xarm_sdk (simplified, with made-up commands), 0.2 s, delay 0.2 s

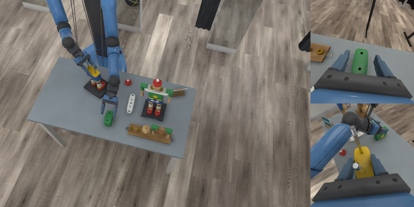R 532 225 233, 27 67 -69, 93 -37 0, 51. L 757 399 99, 83 2 -56, 2 -100 -1, 74. Base. Camera 1364 791 1637, -44 -6 -89, -24 97 5
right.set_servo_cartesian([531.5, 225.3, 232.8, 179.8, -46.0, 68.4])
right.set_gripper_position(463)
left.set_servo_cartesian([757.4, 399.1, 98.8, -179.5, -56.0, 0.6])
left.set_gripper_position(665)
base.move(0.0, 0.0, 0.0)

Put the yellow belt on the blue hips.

right.set_servo_cartesian([532.0, 225.3, 229.9, 179.9, -45.9, 68.4])
right.set_gripper_position(375)
